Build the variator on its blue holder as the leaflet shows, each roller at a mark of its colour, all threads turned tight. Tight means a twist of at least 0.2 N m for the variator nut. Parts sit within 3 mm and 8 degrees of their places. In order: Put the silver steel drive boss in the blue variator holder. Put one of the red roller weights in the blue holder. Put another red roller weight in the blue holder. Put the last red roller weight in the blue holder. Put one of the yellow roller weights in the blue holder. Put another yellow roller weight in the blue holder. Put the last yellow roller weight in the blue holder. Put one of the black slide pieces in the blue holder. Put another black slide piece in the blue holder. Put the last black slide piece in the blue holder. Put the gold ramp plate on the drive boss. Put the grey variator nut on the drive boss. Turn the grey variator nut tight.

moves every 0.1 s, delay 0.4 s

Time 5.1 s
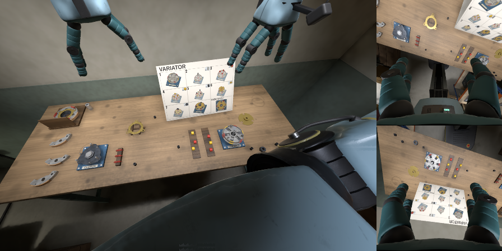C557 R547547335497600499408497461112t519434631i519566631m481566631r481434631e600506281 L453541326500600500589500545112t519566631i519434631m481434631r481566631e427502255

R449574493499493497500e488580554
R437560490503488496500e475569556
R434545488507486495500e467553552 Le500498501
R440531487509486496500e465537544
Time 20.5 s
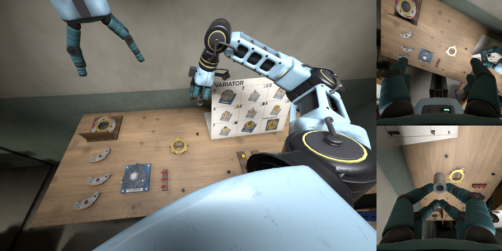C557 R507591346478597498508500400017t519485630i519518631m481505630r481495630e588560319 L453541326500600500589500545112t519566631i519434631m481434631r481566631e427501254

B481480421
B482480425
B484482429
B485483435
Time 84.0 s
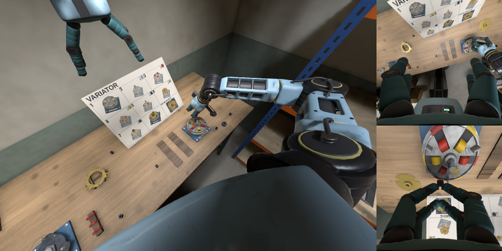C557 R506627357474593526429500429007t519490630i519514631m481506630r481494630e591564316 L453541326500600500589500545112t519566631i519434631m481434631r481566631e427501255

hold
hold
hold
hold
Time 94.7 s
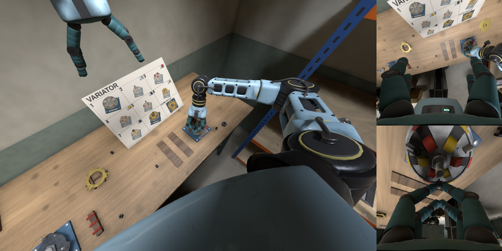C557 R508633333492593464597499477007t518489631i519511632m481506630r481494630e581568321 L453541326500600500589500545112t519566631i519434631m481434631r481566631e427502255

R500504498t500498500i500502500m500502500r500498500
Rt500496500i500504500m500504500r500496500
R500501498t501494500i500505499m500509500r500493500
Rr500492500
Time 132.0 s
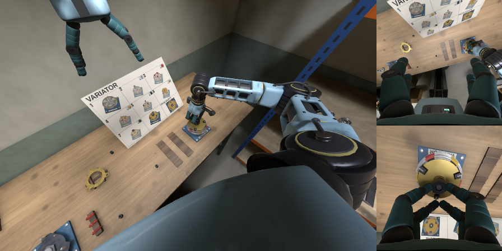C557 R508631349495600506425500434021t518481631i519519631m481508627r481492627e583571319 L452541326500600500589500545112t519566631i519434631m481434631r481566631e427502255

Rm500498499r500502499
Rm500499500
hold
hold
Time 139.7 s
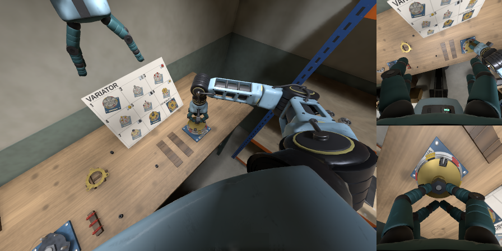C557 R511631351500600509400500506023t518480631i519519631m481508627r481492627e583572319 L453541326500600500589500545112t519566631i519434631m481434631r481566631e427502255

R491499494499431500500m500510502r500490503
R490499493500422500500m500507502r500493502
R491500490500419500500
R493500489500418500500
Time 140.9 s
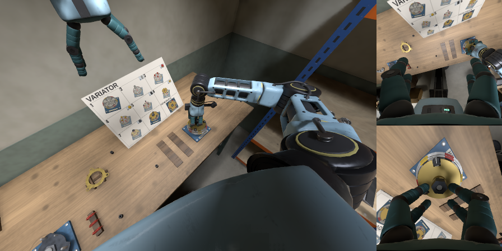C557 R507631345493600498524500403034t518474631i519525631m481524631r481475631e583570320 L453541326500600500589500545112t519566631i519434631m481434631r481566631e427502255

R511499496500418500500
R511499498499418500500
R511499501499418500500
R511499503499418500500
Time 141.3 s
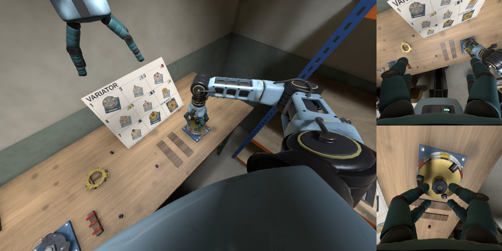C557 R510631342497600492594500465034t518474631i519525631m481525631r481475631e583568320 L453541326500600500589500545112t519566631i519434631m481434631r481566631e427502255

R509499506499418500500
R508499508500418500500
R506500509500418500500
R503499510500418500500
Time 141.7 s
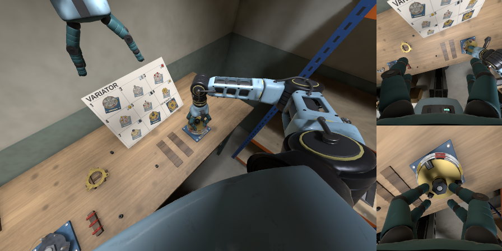C557 R513631342503600492592500539034t518474631i519525631m481525631r481475631e583567321 L453541326500600500589500545112t519566631i519434631m481434631r481566631e427502255

R500499510500418500500e498493503
R498499510500422499500t500505500i500495500m500495500r500505500
R498499507500440499500
R498499504500462500500t500505500m500495500
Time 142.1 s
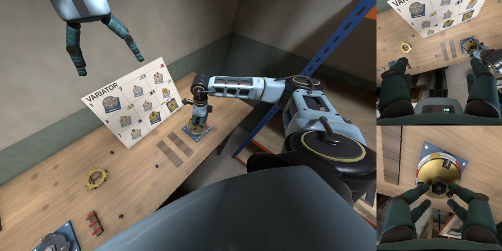C557 R516631345508600499520500598034t518474631i519525631m481525631r481475631e583565321 L453541326500600500589500545112t519566631i519434631m481434631r481566631e427502255

R499499501500483500500t500506500i500495500m500495500r500505500
R500499499500499500500t500501500i500498500m500499500r500502500
R501499496500524500500t500504498i500495498m500494498r500505498
R502499492500547500500t500509496i500488495m500488495r500511496
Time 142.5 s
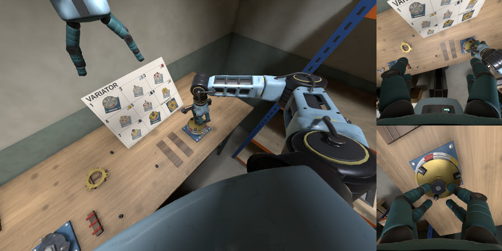C557 R515631348508600504456500590027t518478631i519521631m481521631r481478631e583564322 L453541326500600500589500545112t519566631i519434631m481434631r481566631e427501255

R501500489500564500500t500514495i500482493m500482492r500517493
R500499488501572500500
R498499488501576500500t500513495i500482493m500490496r500510496
R496499488501577500500m500494498r500506498
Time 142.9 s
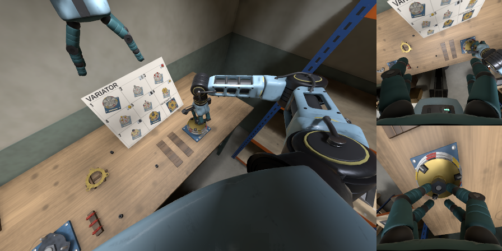C557 R515631348508600504458500591023t518480631i519519631m481517631r481483630e583564322 L453541326500600500589500545112t519566631i519434631m481434631r481566631e427502255

R493499489500578500500i500481493
R491499490500577500500t501513496
R490499492500577500500e498502500
R489499494500577500500
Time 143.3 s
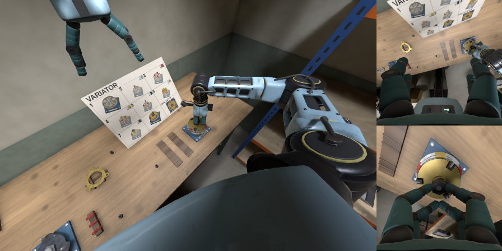C557 R516631345508600498531500595020t518481630i519518630m481505626r481493626e583565321 L453541326500600500589500545112t519566631i519434631m481434631r481566631e427501255

R488499497501578500500
R487499499501578500500t500511496i500482493m500495498r500505498
R488499501501578500500m500496498r500504498
R489499503500577500500t500509497i500483494m500497499
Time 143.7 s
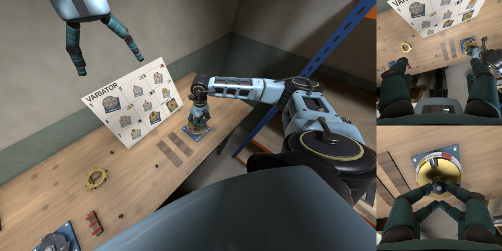C557 R513632342504600492590500543020t519482630i519519631m481505626r481493627e583567321 L453541326500600500589500545112t519566631i519434631m481434631r481566631e427502255

R490499505501577500500r500503499
R491499507501577500500i500484494m500498499
R493499508501578500500t500508497r500502499
R495499509501578500500i500485494m500498499
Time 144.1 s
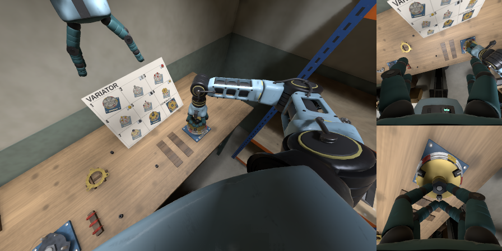C557 R510632342497600492593500463021t519482630i519519631m481505627r481493627e582568320 L453541326500600500589500545112t519566631i519434631m481434631r481566631e427502255

R497499510501578500500r500502499
R499499510501577500500e499502500
R502499510501577500500t500509497i500483494m500497499r500503499
R504499509501577500500
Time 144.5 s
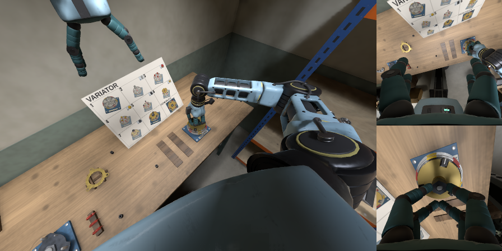C557 R507632344493600497537500407021t519482631i519519631m481506627r481493627e582570320 L453541326500600500589500545112t519566631i519434631m481434631r481566631e427502255

R506499508501578500500t500510497i500482493m500496498r500505498
R508499507501578500500
R509499505501578500500
R510499503501574500500i500484494r500503498
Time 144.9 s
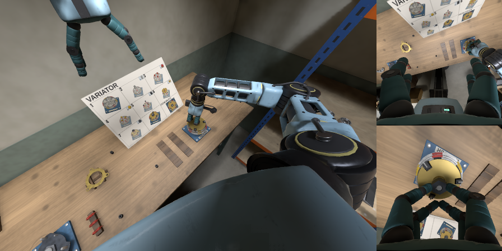C557 R507632348493600503458500409021t519481631i519519631m481506627r481492627e582571319 L452541326500600500589500545112t519566631i519434631m481434631r481566631e427502255

R507499501501555500500m500497499
Rt500510497i501485495m500498499r500502499
hold
hold
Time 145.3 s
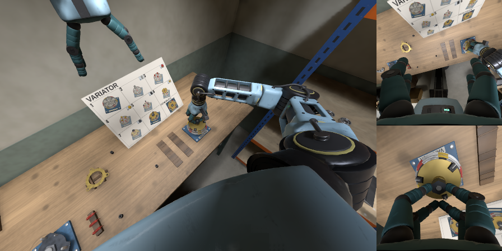C557 R510632350497600508405500469021t519481631i519518630m481506627r481493627e583572319 L453541326500600500589500545112t519566631i519434631m481434631r481566631e427502255

hold
Rt500510497i501487495r500502499
Rt500507498i501490497m500499500
R499499500500498499500t500502499i500497499r500501500
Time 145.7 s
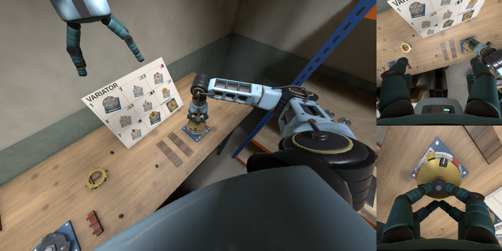C557 R511632351500600509400500506021t519481631i519518631m481506627r481492627e582573318 L453541326500600500589500545112t519566631i519434631m481434631r481566631e427502255

R499499500500496499500t500499500i500501500m500501500r500499500
R499499499500492499500t500497500i500503500m500503500r500497500
R498500499500485500500t500496500i500505500m500505500r500495500
R495500498500466500500t500494500i500507500m500513502r500488502
R492499496499446500500t500497500i500505500m500514503r500488503e500493503
R491499494499431500500t500499500m500513503r500489503
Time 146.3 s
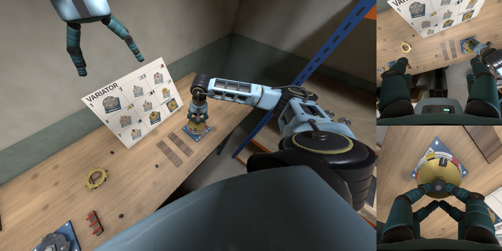C557 R511632351501600508400500505024t519479631i519519631m481507627r481492628e582573319 L453541326500600500589500545112t519566631i519434631m481434631r481566631e427502255

R490499492499423500500r500493502
R492499491500420500500m500505501
R493499489500419500500r500497501
R495499488500419500500
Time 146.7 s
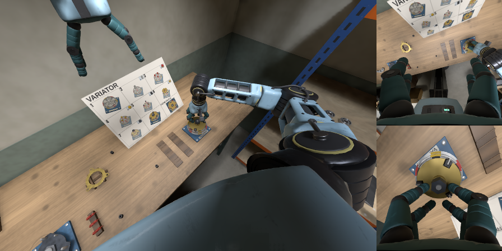C557 R510632351499600508403500477034t519474631i519524631m481516629r481483629e582573319 L453541326500600500589500545112t519566631i519434631m481434631r481566631e427502255

R497499487499418500500
R500499487499418500500
R503499487499418500500
R505499488499418501500
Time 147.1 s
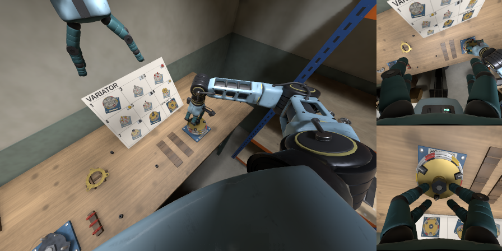C557 R508632348494600504450500413035t519474631i519525631m481524631r481476631e583571319 L453541326500600500589500545112t519566631i519434631m481434631r481566631e427502255

R507499489499419501500
R509499491499419500500
R510500493499419500500
R511499496499418500500e497493504
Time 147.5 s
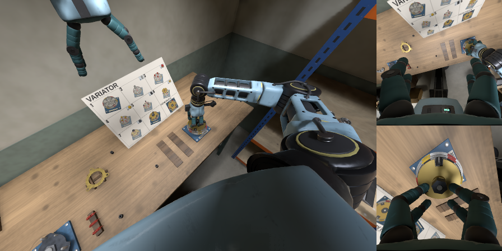C557 R507632345493600497533500406035t519474631i519525631m481524631r481475631e583570320 L453541326500600500589500545112t519566631i519434631m481434631r481566631e427502255

R511499499499418500500
R512499501499418500500
R511499503499418500500
R509499506499418500500
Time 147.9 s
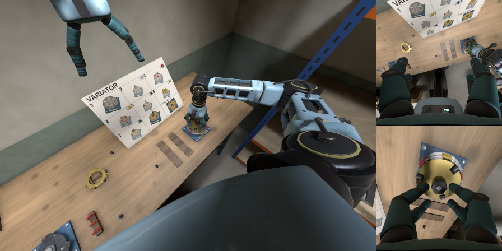C557 R510632342498600492593499463035t519474631i519525631m481525631r481475631e583569320 L453541326500600500589500545112t519566631i519434631m481434631r481566631e427502255

R508499507499418500500
R505499509500419500500
R503499510500419500500
R501500510499419500500
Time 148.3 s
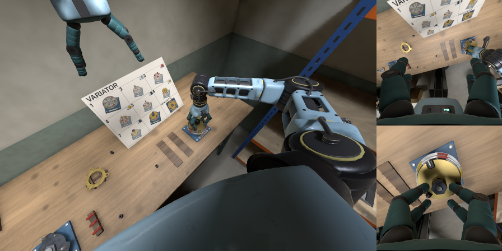C557 R513632342504600493588500547035t519474631i519525631m481525631r481475631e583566321 L453541326500600500589500545112t519566631i519434631m481434631r481566631e427501255

R499499510499422500500t500506500i500495500m500496500r500506500
R498499507499440500500
R498499504500462500500
R499499501500483500500t500503500i500495501m500496501r500505500
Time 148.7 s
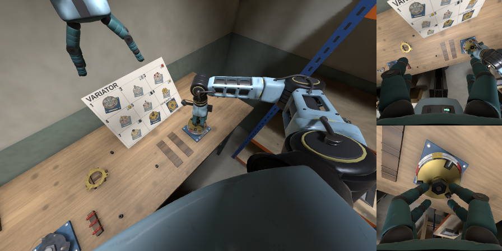C557 R516632346509600499511500599035t519474631i519525631m481525631r481475631e582565321 L453541326500600500589500545112t519566631i519434631m481434631r481566631e427501255

R500499499500500500500t500500499i500496501m500496501
R501499496500524500500t500501500i500499500m500498500r500501500
R502500492501548500500t500507498i500493497m500494497r500507497
R501500489501566500500t500512496i500486494m500488494r500514494e500501500
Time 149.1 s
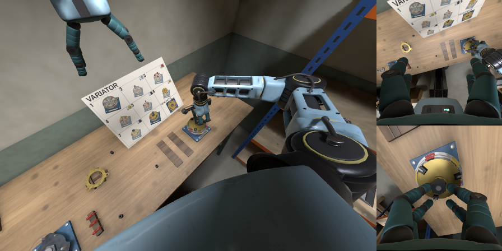C557 R515632348508600504454500589026t519479631i519521631m481521631r481480631e582564321 L453541326500600500589500545112t519566631i519434631m481434631r481566631e427501255

R499500487501575500500t500515495i500481492m500483493r500518492
R497499487501579500500m500487495
R495499488501580500500i500481492
R492499489500581500500r500506498
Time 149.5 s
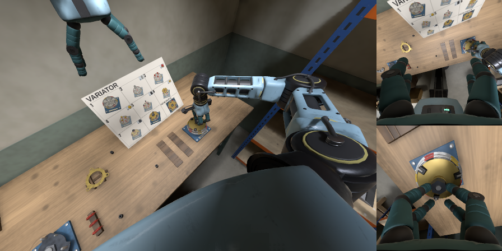C557 R516632347508600502476500597022t519480631i519519631m481516630r481485630e583565321 L453541326500600500589500545112t519566631i519434631m481434631r481566631e427502255

R490499491500581500500i500482493m500495498r500505498
R489499493500581500500
R488499495501580499500t500511496i500483493m500496498r500504498
R488499498501580499500t500510497i500484494m500497499r500503499
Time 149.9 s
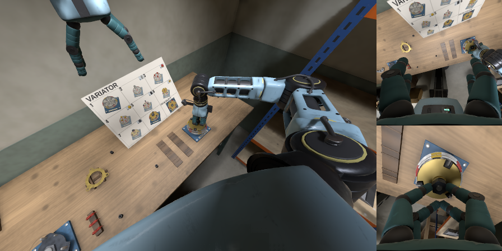C557 R515632344508600496546500589021t519481631i519518631m481507627r481495626e583565321 L453541326500600500589500545112t519566631i519434631m481434631r481566631e427502255

R487499500501581500500m500498499
R488499503501581500500i500485494r500502499e500503499
R489499505501581500500t500509497e500503499
R491499507501580500500m500498499r500502499e499502500
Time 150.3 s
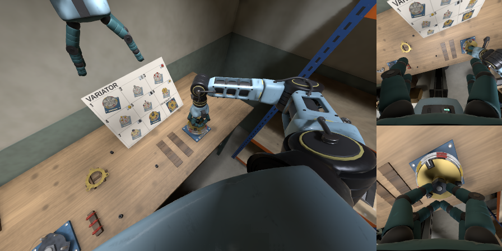C557 R512632342502600492597500524021t519482631i519519631m481507627r481495627e583567321 L453541326500600500589500545112t519566631i519434631m481434631r481566631e427502255

R493499508501580500500t500508498i500485495m500499500r500501500
R495499509501580500500
R497499510501577500500i500486495
R498499507500557500500t500507498m500499500r500501500
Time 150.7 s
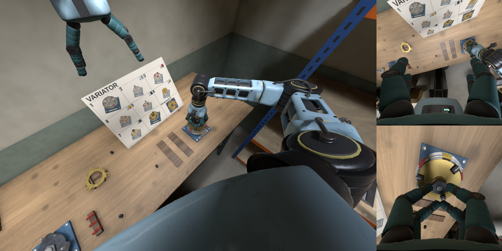C557 R509632342496600493582500443021t519482631i519520631m481508627r481495627e583569320 L453541326500600500589500545112t519566631i519434631m481434631r481566631e427502255

R499499504500534500500t500506498i500488496m500501500r500499500
Ri500489496m500502500r500498500
Rt500505499i499490497m500503501r500498501
Rr500498501
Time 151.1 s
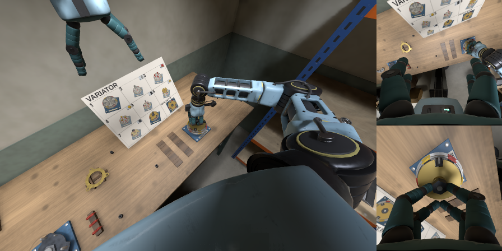C557 R507632346492600499513500401021t519482631i519520631m481508627r481494627e583570320 L453541326500600500589500545112t519566631i519434631m481434631r481566631e427501255

Rt500506498i499488496m500500501r500500501
Rt500505498i500491497m500499500r500501500
R499499498501498500500t500502499i500497499
R498499498501495500500t500499500i500501500m500501500r500499500
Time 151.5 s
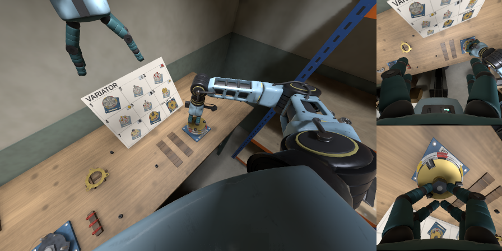C557 R507632347492600501483500401022t519482631i519520631m481510628r481493628e582570320 L453541326500600500589500545112t519566631i519434631m481434631r481566631e427502255

R498499497500491500500t500497500i500503500m500504500r500496500
R499499496500485500500t500495500i500505500m500506500r500494500
R500500494500471500500t500493500i500507500m500510502r500487502
R501500492500456500500t500496500i500503500m500510502r500487502
R502499490500443500500m500509502r500489502
